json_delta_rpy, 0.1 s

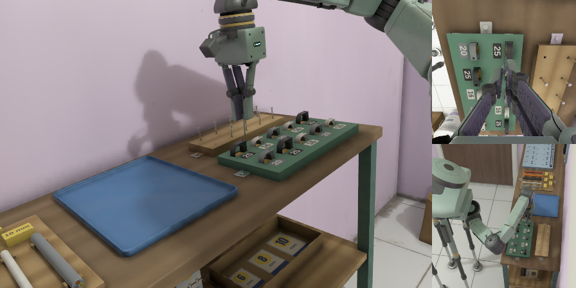R 591 56 102, 1 0 -100, 100 1 1, 5. Base. Camera 150 525 268, 71 -62 -33, -68 -72 -13

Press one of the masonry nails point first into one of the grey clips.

{"arm": {"position": {"x": -15.2, "y": 0.1, "z": -2.4}, "grip": 0.00}}
